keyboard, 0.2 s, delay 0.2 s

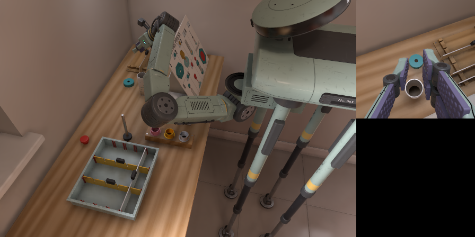R -179 650 1013, -57 70 42, 60 0 80, 20. Base. Camera 910, 0 74 67, 100 0 0

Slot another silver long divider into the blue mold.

> f6 w43 k1 e9
